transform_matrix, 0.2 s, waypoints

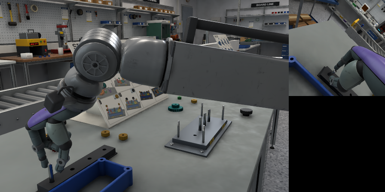R 584 707 907, 0 0 -100, 88 48 0, 5, tips 15 30 122, 15 65 123, 7 36 86, -8 31 78, -18 32 70. Base. Camera 161 812 1137, 77 -59 -25, -61 -79 -2
matrix: -0.475 0.880 0.003 0.584 0.880 0.475 -0.001 0.707 -0.003 0.002 -1.000 0.907; gripper: 0.005; thumb: 0.015 0.030 0.122; index: 0.015 0.065 0.123; middle: 0.007 0.036 0.086; ring: -0.008 0.031 0.078; little: -0.018 0.032 0.070
base: 0.000 0.000 0.000

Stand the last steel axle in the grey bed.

matrix: -0.475 0.880 0.003 0.583 0.880 0.475 -0.001 0.707 -0.003 0.002 -1.000 0.903; gripper: 0.000; thumb: 0.015 0.038 0.122; index: 0.016 0.064 0.123; middle: 0.007 0.036 0.087; ring: -0.008 0.030 0.076; little: -0.018 0.033 0.071
